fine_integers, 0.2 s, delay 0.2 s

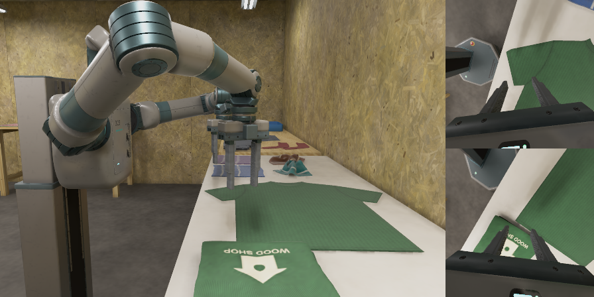R 523 -241 979, -1 0 -100, 89 45 -1, 60. L 467 210 952, 0 0 -100, 88 48 0, 67. Base. Camera 485 -1073 1206, -2 99 -16, 100 2 0
52344,-24144,97915,-16465,-26714,75,6006,46673,20967,95201,15949,27019,-47,6706,0,0,0

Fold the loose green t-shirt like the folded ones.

53879,-24044,90924,-20062,-24185,4,4956,43958,24371,89914,19760,24458,2,5656,-2,-2,-2
